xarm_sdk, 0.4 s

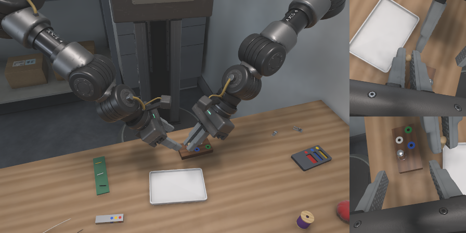R 554 -41 84, -8 64 -76, 99 12 0, 62. L 600 -1 99, 15 -60 -79, -97 -25 0, 9. Camera 1049 -128 650, -71 13 -69, 17 98 1
right.set_servo_cartesian([553.6, -41.0, 83.6, -179.7, -40.3, 96.9])
right.set_gripper_position(476)
left.set_servo_cartesian([599.7, -1.4, 99.2, 179.7, -38.1, -75.3])
left.set_gripper_position(66)

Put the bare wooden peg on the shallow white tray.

right.set_servo_cartesian([560.0, -89.2, 116.8, -179.5, -40.2, 96.8])
left.set_servo_cartesian([654.2, -40.8, 68.2, 180.1, -38.0, -68.7])
left.set_gripper_position(0)
